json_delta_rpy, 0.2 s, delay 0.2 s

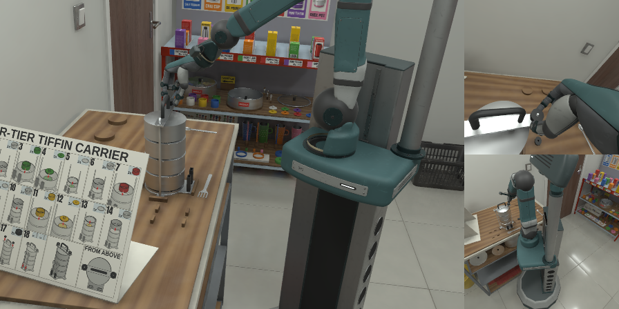R 235 -409 1147, 34 -3 -94, -9 -100 0, 12, tips 13 26 124, 16 63 125, 6 44 68. Base. Camera 1176 459 1620, -74 -51 -45, -59 80 6

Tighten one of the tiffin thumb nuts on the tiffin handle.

{"arm": {"position": {"x": -0.8, "y": 0.5, "z": -0.5}, "rotation": {"roll": -2.0, "pitch": -7.3, "yaw": -4.8}, "grip": 0.00, "thumb": {"thumb_x": 0.8, "thumb_y": 0.1, "thumb_z": -0.1}, "index": {"index_x": 0.0, "index_y": 0.2, "index_z": 0.3}, "middle": {"middle_x": 0.1, "middle_y": 0.1, "middle_z": -2.7}}}
